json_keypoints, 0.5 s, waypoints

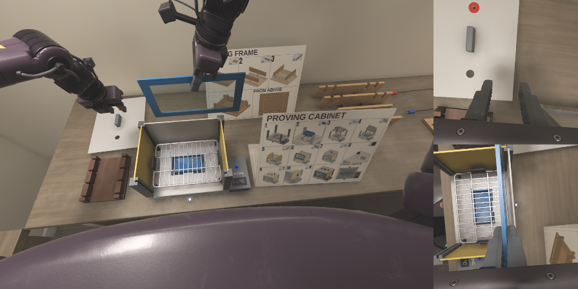R 487 16 365, 3 35 -94, 100 0 3, 4. L 580 309 196, 33 1 -94, 4 -100 0, 33. Base. Head -6 60. Camera 123 -5 686, 49 -5 -87, -10 -100 0
{"right": {"points": [484.0, -26.0, 477.2, 475.6, 15.8, 364.4, 499.1, 15.6, 365.1]}, "left": {"points": [541.0, 307.4, 309.4, 581.3, 281.9, 196.1, 579.4, 335.3, 196.1]}, "base": [0.0, 0.0, 0.000], "head": [-0.100, 1.050]}

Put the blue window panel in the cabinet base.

{"right": {"points": [367.0, 51.3, 461.7, 357.5, 93.8, 349.4, 377.5, 93.8, 349.5]}, "left": {"points": [596.0, 394.2, 219.6, 637.8, 369.9, 106.5, 635.4, 423.2, 106.8]}, "base": [0.0, -0.1, 0.000]}
